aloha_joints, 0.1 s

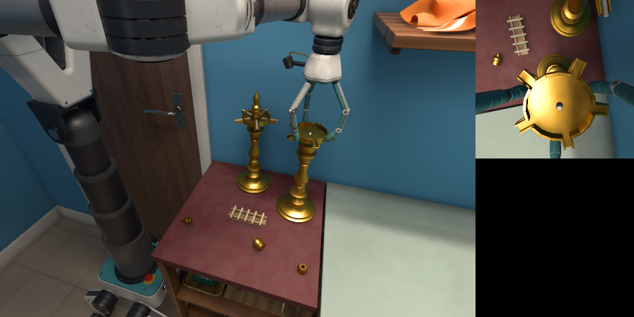R joints 88 -4 -91 65 89 -88 21, 630 150 299, 0 1 -100, 67 74 1, 86, tips 0 -45 199, 48 29 200, -41 25 200. Torso joints 523. Camera 619 -445 638, -24 76 -60, 95 30 -1
[1.544, -0.062, -1.587, 1.132, 1.552, -1.539, 0.360, 0.49, 0.000, -0.045, 0.199, 0.048, 0.029, 0.200, -0.041, 0.025, 0.200, 0.523]

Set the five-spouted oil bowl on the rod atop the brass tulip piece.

[1.542, -0.060, -1.587, 1.136, 1.550, -1.537, 0.362, 0.41, 0.000, -0.025, 0.196, 0.019, 0.012, 0.196, -0.012, 0.009, 0.194, 0.523]
